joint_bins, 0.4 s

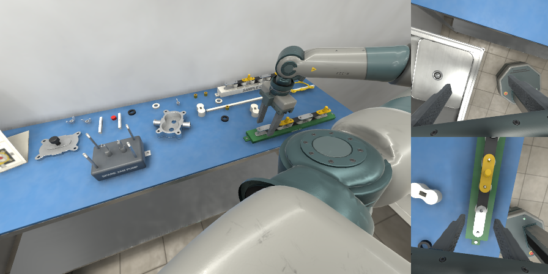R joints 72 111 -81 134 -90 81 -42, 273 -552 52, 0 0 -100, -91 42 0, 65. L joints -10 120 23 108 122 -91 27, 451 474 306, 0 0 -100, 0 -100 0, 128. Torso joints 689. Base. Head -44 49. Camera 108 -55 530, 46 -45 -76, -70 -72 0

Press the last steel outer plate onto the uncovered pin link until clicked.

135 134 163 123 156 159 118 130 128 128 128 128 128 128 128 255 128 128 128 128 128 128
